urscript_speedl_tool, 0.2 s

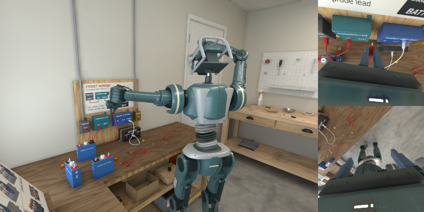R 324 16 1363, 0 100 0, 97 0 26, 110. L -359 359 1283, -29 84 46, 84 -1 54, 13. Base. Camera 654, 1 22 97, 100 -3 0

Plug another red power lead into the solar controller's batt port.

speedl(in_tool([0.000, 0.000, 0.000, 0.00, 0.00, 0.00]), a=5) # right
rq_move(0) # right
speedl(in_tool([-0.140, -0.051, 0.180, 0.15, -0.19, -0.31]), a=5) # left
rq_move(255) # left
set_base([0.000, 0.000, 0.00])
